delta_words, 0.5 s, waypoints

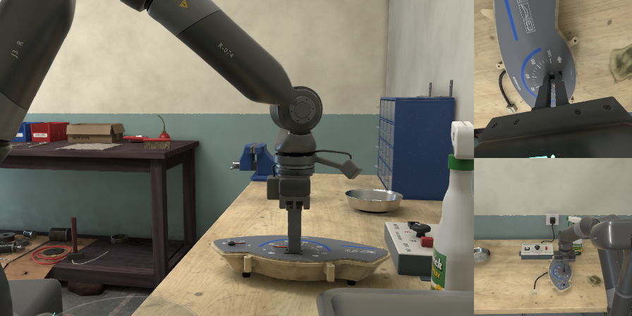R 94 244 727, 1 100 1, -13 1 -99, 10. Camera 307, 0 14 99, 100 1 0

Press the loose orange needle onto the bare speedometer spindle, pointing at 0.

R right 0 tipaway 0 open 15
